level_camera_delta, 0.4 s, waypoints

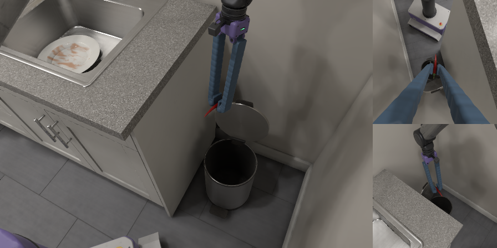R 50 746 601, -11 99 -13, -64 3 76, 14. Camera 1525, -7 82 57, 100 8 0

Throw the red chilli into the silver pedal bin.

R519596494505503496494
